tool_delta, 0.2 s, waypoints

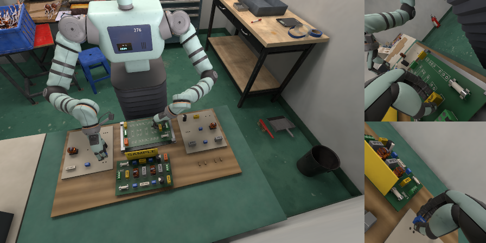R -305 673 316, 0 100 0, 23 0 -97, 7, tips 13 29 104, 20 49 105, 6 49 105. L -81 697 487, -3 100 0, 98 3 20, 14, tips 13 -26 104, 20 -52 105, 5 -52 105. Base. Camera 757, 4 80 60, 100 -5 0

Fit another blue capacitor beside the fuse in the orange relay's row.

R544483487500500500493t502511496i498494498m500495498 L496507484500500494506t500503500i500497500m500497500 B500500500
